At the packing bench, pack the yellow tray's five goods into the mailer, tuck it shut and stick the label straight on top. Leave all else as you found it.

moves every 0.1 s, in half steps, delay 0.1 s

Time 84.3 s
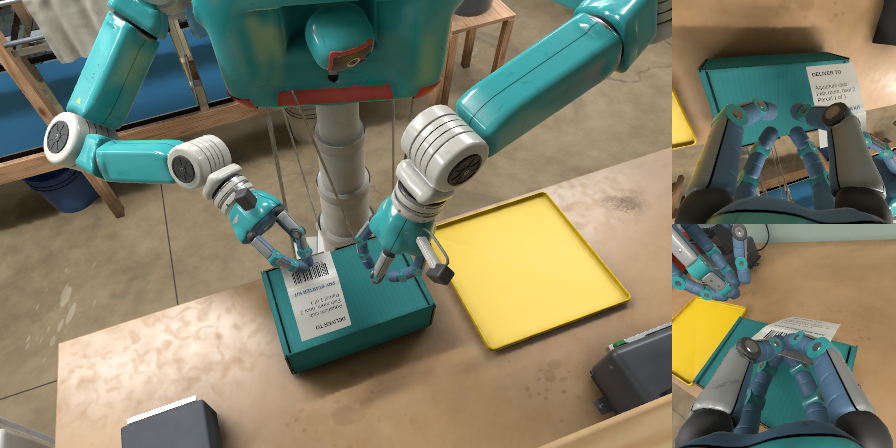C554 R486640342569542441439578484000t500495623i507500623m500506623r493500623e385636400 L509635332471595490460478411021t500517623i517500623m500483623r483500623e584566377

R546528537m501479485r520498487
R521542524m501479485r520498487
R503546517m501479485r520497487
R497544514m501479485r520497487e492514525
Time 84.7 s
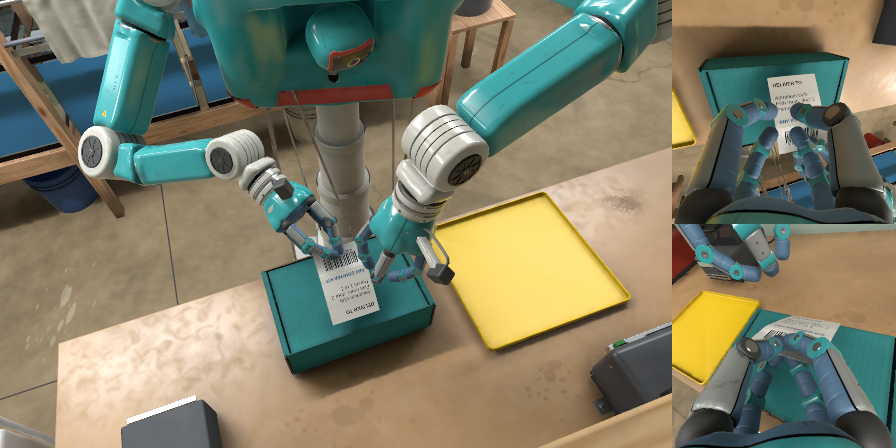C554 R492648348569542441439578484000t500495623i507500623m500506623r493500623e390644404 L509635332471595490460478411021t500517623i517500623m500483623r483500623e584566377

R495538513504500500500m502479485r520497487e491508518
R495532513508500502500t501516489m502479485r520497487
R496530512510500503500t501516489m502479485r520497487
R496520507507500504500t501516489m502479485r520497487
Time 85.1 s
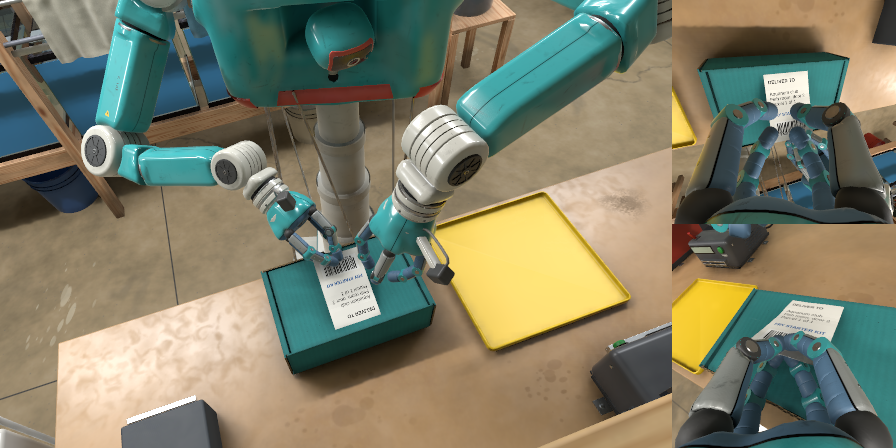C554 R492655350569544443439578486000t500495623i507500623m500506623r493500623e389645407 L509636332471595490460478411021t500517623i517500623m500483623r483500623e584566377

Rt501516489m502479485r520497487
Rt501516489m502479485r520497487
Rt501516489m502479485r520497487
Rt501516489m502479485r520497487
Rt501516489m502479485r520497487 L492512498
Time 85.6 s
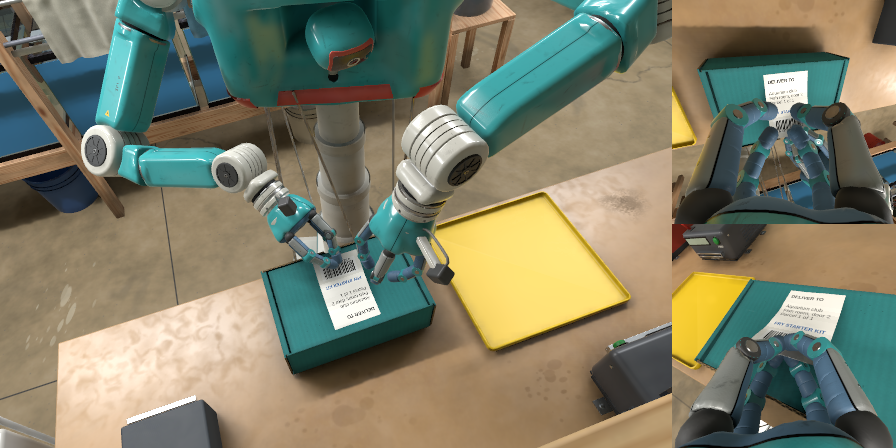C554 R491658351569547444438577488000t500495623i507500623m500506623r493500623e389645407 L509635332471595490460478411021t500517623i517500623m500483623r483500623e584566377

Rm502479485r520497488 L477536493
Rm502479485r520497488 L463558488
Rt501516489m502479485r520496487 L456570485
Rm502479485r520496487 L460568486
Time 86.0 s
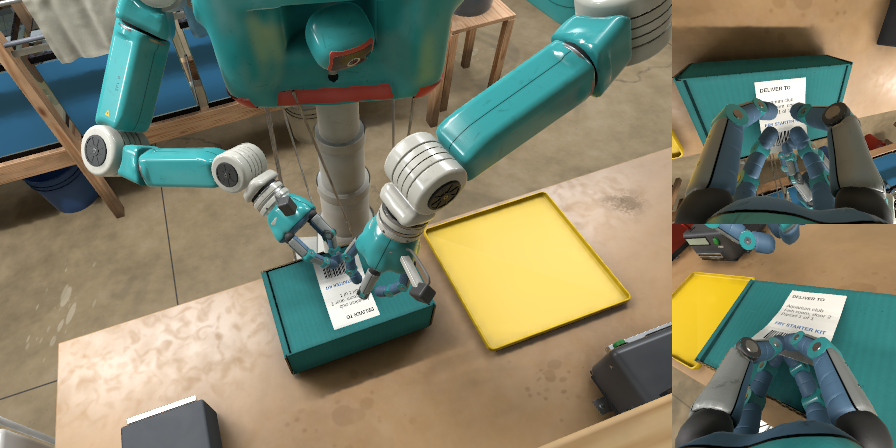C554 R491658351569547444438577488000t500495623i507500623m500506623r493500623e389645407 L503645330471595490459478411021t500517623i517500623m500483623r483500623e579571375

Rm502479485r520496487 L465558489e452536489
Rm502479485r520496487 L476542495e465524494
Rm502479485r520496487 L487530498e486524497
Rm502479485r520496487 L496522503e495520497
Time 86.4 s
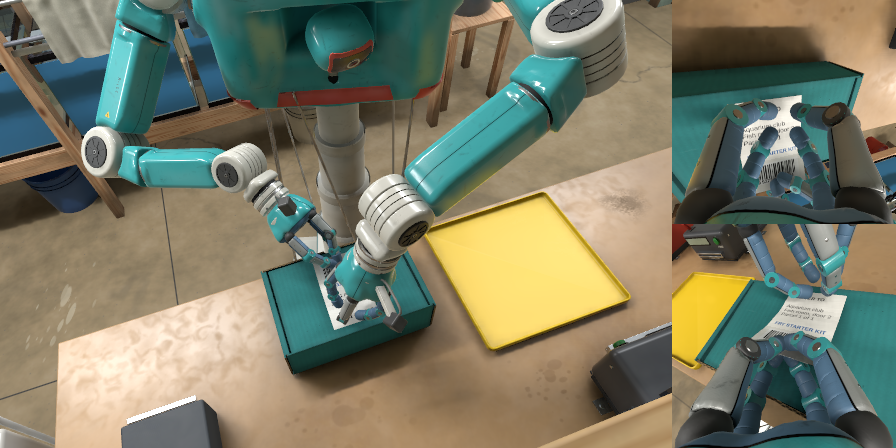C554 R491657350569546444438577488000t500495623i507500623m500506623r493500623e389645407 L496658328471595490459478411021t500517623i517500623m500483623r483500623e569580372

Rm502479485r520496487 L500524504e495518497
R501500503m502479485r520496487 L496520507e495510497
R498504504m502479485r520496487 L495516513
R501504503m502479485r519496487 L495512520
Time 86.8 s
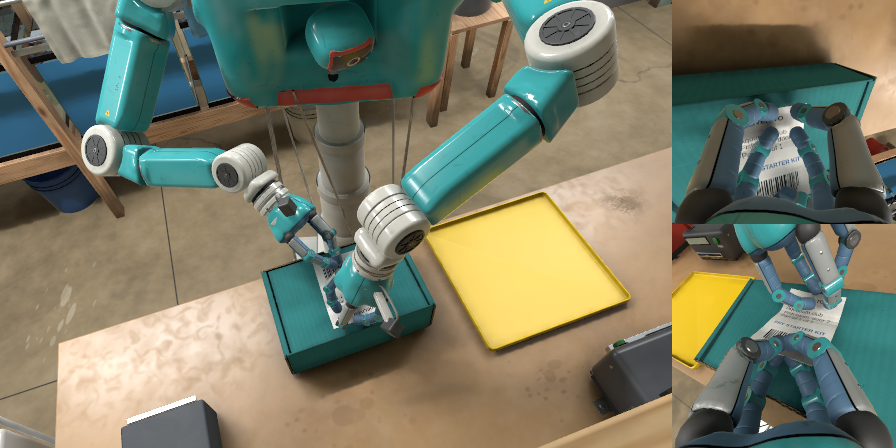C554 R491658351569547444438578488000t500495623i507500623m500506623r493500623e389646408 L496662329471595489460477411019t500517623i515500622m500485622r483500623e568582372

R501506503t501516490m502479485r519496487 L494510526
Rt501516489m502479485r519496487 L495508522i504500502m500496502
Rt501516489m502479485r519496487 Li505500503m500495502
Rt501516489m502479485r519496487 L501506507i506500503m500494503
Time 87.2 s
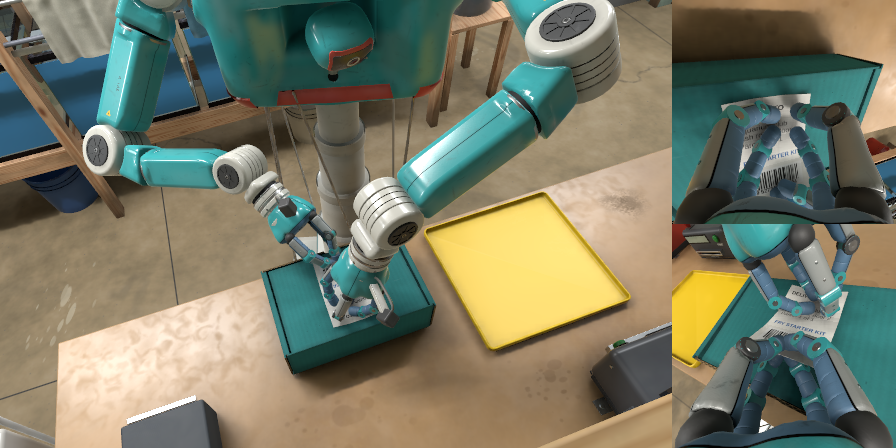C554 R491659351569546444438578488000t500495623i506500623m500506623r493500623e389646408 L495662332471595489460477411017t500517623i514500621m500487621r483500623e568581372

Rt501516489m503479485r519495487 Li507500503m500493503
Rt501516490m503479485r519495488 Li507500504m500492503
Rt501516490m503479485r519495488 L501508507i508500504
Rt501516490m503479485r519495488 L501512507i509500504m500491503
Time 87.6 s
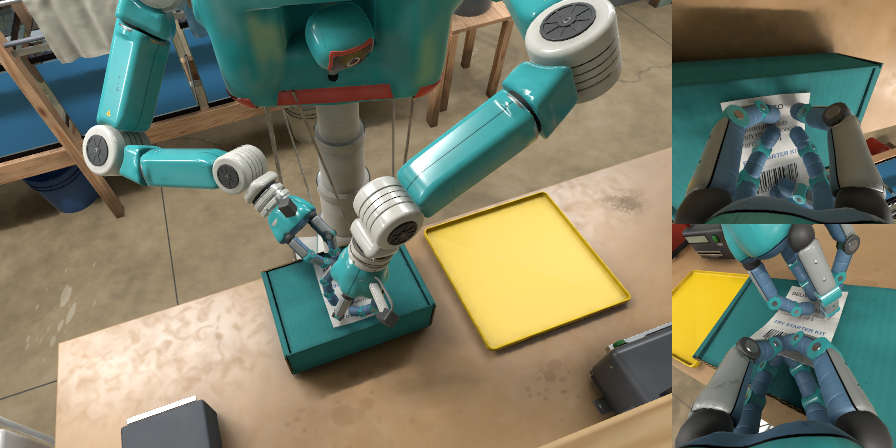C554 R491659351569546444438578488000t500495623i506500623m500506623r493500623e389646408 L495662332470595489460477412018t500517623i514500622m500485622r483500623e568581372

Rt501517489m503479485r519495487 L502514505m500491503
Rt501517489m503479485r519495488 Li509500504m500491504
Rt501517489m503479485r519495488 Li510500504
Rt501517489m503479485r519495488 Li511500504m500490504
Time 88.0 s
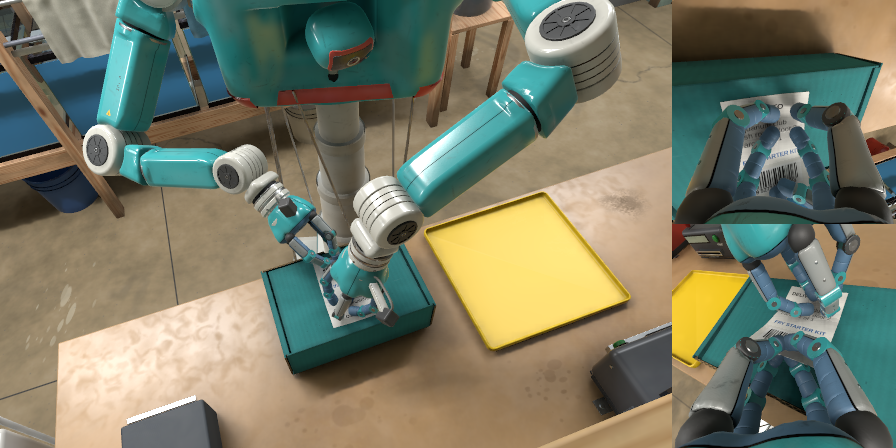C554 R491659351569546444438578488000t500495623i506500623m500506623r493500623e389646408 L494662332470595489460477412019t500517623i514500622m500485622r483500623e568581372

Rt501516490i478500485m502480486r518497488 Li511500505
Rt500508496i489500494m501490494r509498495 Li512500505m500489504
Rt500499500i501500500m500500501r500500501 Lm500489505
Rt500498500i502500500m500502500r498500500 Li513500505m500488505
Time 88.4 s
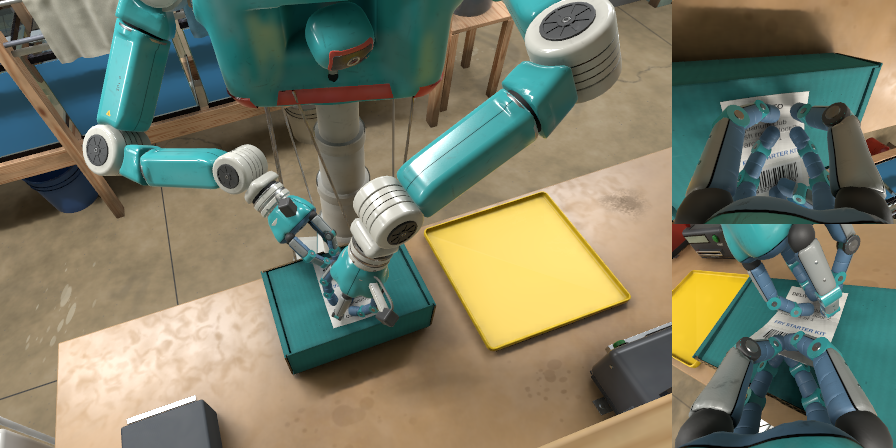C554 R491659351569546444438578488000t500494624i507500624m500507623r492500623e389646408 L494662332470595489460477412019t500517623i515500622m500485622r483500623e568581372

Rt500497500i503500500m500503500r497500500 Li514500505
R501500498t500498499i502500499m500503499r498500499 Lm500487505
Li515500505
Rt500499499m500503500 Lm500486505
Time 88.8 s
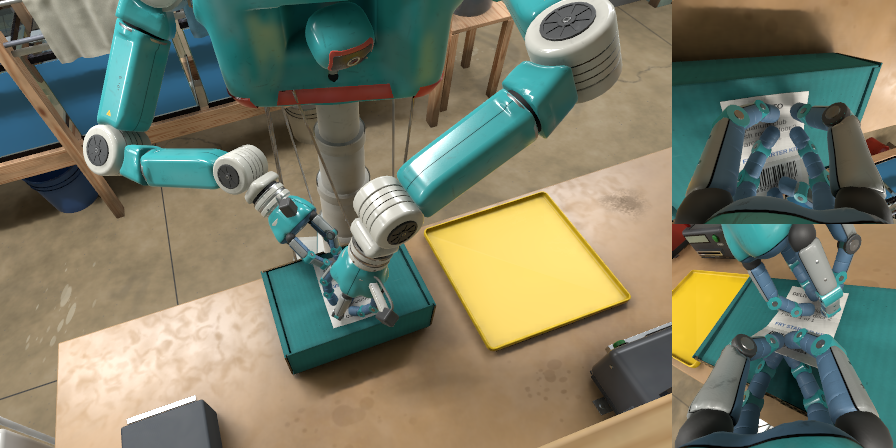C554 R491659351569546444438577488004t500491623i510500623m500508622r490500623e389646408 L494662332470595489460477412018t500517623i515500622m500485622r483500623e568581372

R498498499t500499500 Li516500506
Rm500503501 Lm500485505
Rm500503501 Li517500506
Rm500503501 Lm500484505
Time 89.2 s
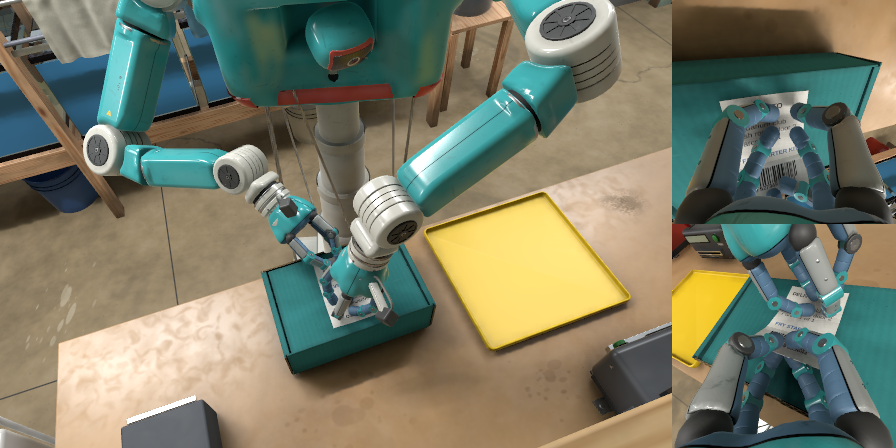C554 R491659351569546444438577488006t500490623i510500623m500509622r490500623e389646408 L494662332470595489460477412019t500517623i515500622m500484623r483500623e568581372

R498498499502500501500m500503501 Li517500505
R497498501m500503501 Li518500505
R498498504 Lm500484505
R497498505m500503501 L503516504
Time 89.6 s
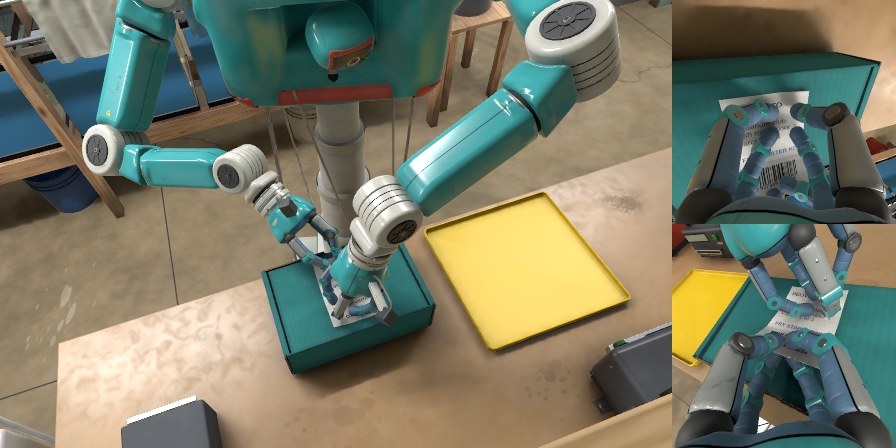C554 R491659351568547444438577489007t500490623i510500623m500510622r489500623e389646408 L494662332470595489460477412020t500517623i516500623m500484623r483500623e568581372

R497496505m500500501 Li519500506
R498494508m500498500
R498494508r501500499 Lm500483505
R497494510
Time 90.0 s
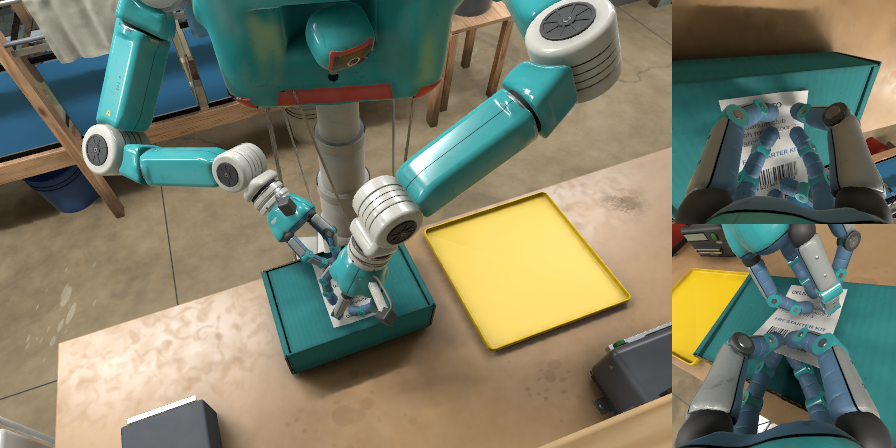C554 R491659352568547444437577489008t500490623i510500623m500511623r489500624e389646408 L494662332470595489460477411020t500517623i516500623m500484623r483500623e568581372

R496494512 Li520500506
R498494513r502500498 Lm500483505
R497494514
R497494514 Li520500505
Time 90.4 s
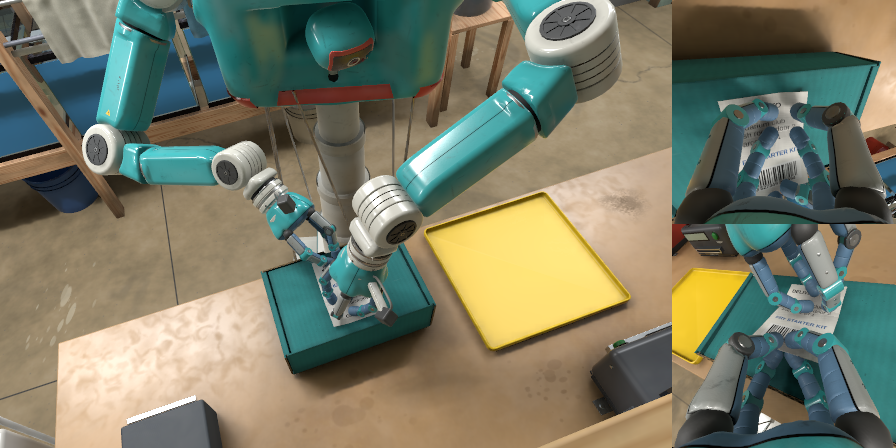C554 R490659354568547444438577489007t500490623i510500623m500510623r491500622e388647410 L494661332470595489460477411021t500517623i516500623m500483623r483500623e568581372

R496496507r499500500 Li520500505
R498498504r499500501 Li520500505
R500498504
Rm500501500r499500501
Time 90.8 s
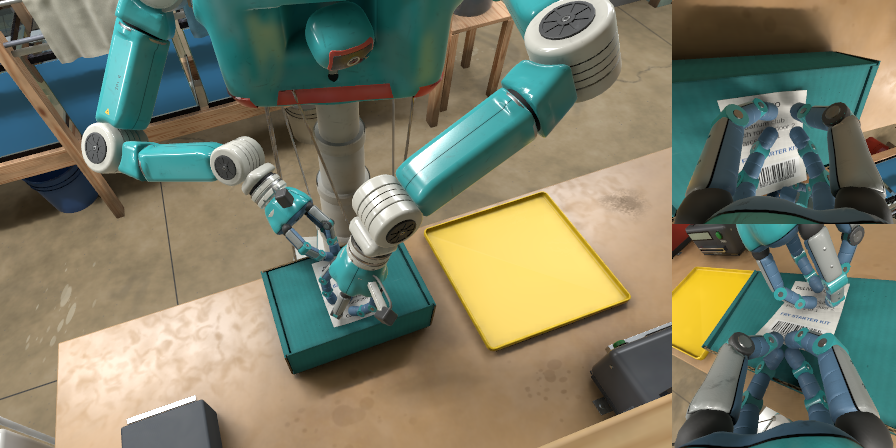C554 R490658355568547444438577489007t500490623i510500623m500510623r490500623e388647411 L494661332470595489460477411021t500517623i517500623m500482623r483500623e568581372

Rt500499500
R500498500
hold
hold
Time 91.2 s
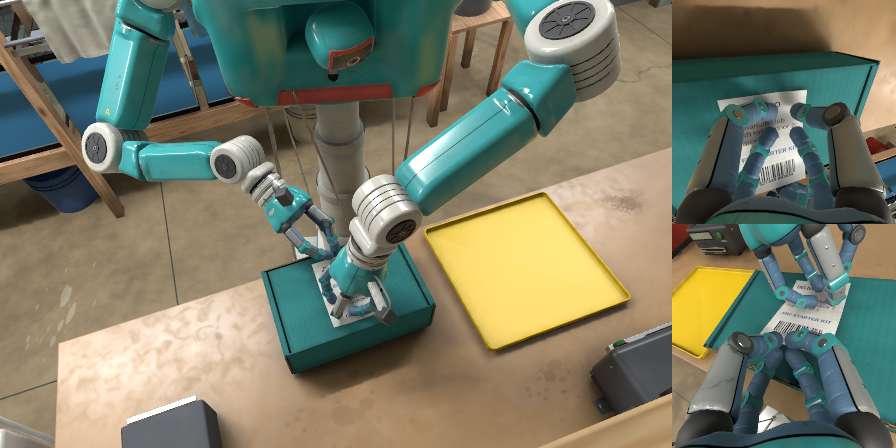C554 R490658356568547444438577489009t500489623i510500623m500511623r490500623e387647411 L494661332470595489460477412021t500517623i517500623m500482623r483500623e568581372

Li521500505m500485504
hold
R500500496
hold
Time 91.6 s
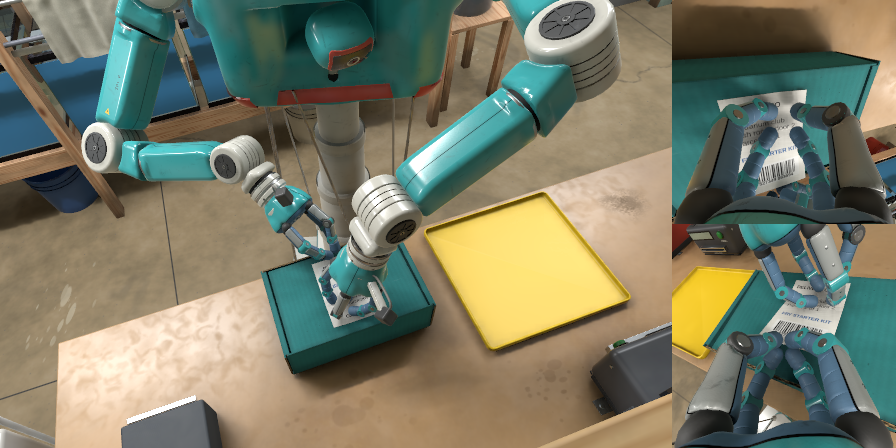C554 R490658356568547444438577489009t500489623i510500623m500511623r490500623e387647411 L494661332470595489460477411022t500517623i517500623m500482623r483500623e568581372

hold
R497498501t500499500i501500500m500501500r499500500 L504516504
R481490506500498500500t500491500i510500500m500509500r490500500 L500510509m500486504
R462480508500496500500t500484500i516500500m500516500r484500500 L495506513
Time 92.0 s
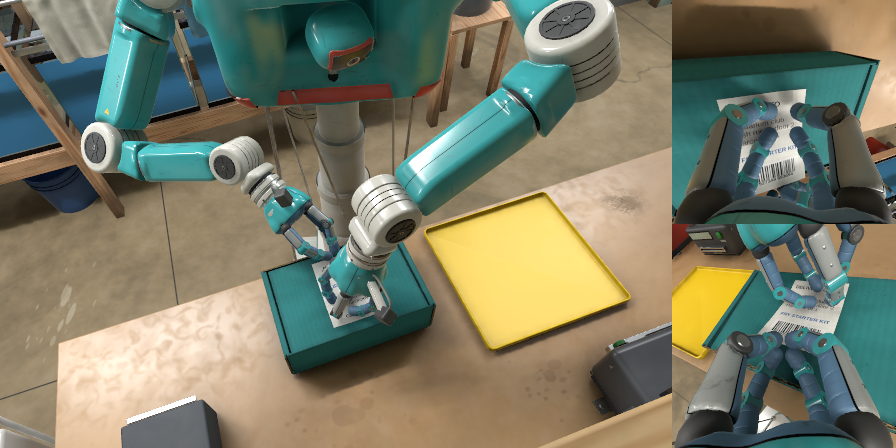C554 R488658356569547445438577488012t500487623i512500623m500512623r488500623e386646411 L494661333470595489460477411023t500517623i519500624m500481624r483500623e568581372

R443470498500492500500t500486500 L491506522m500488504
R431464485500488500500 L491510531i516500503m500491503
R425462471500486500500e417398483 L493516532i511500502m500494502
R424462459500486500500e422384481 L495522527i506500502m500496502
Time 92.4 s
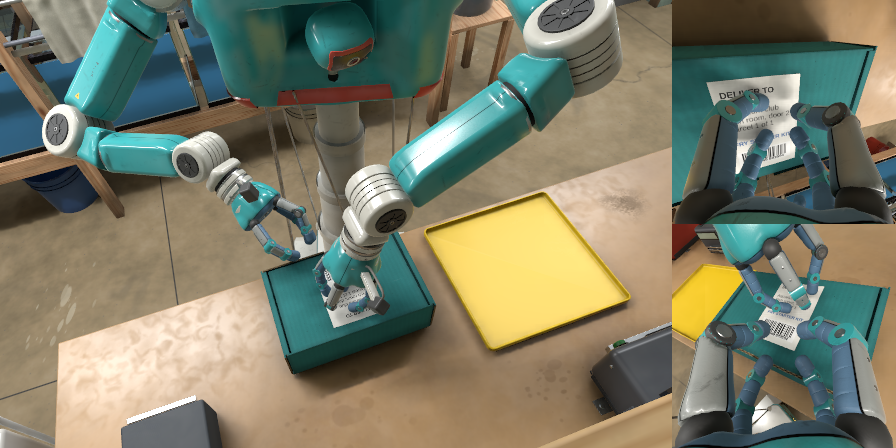C554 R476652354572547450439577484039t500474623i525500623m500526623r475500623e375637411 L492660336471595488459476412028t500517623i529500626m500476626r483500623e567579372

R421464451500488500500e435376483 Li503500502m500497501
R425466449500488500500 Li500500502m500497501
R436470454500490500500 Li498500501m500498501
R453476465 Li496500501m500498500
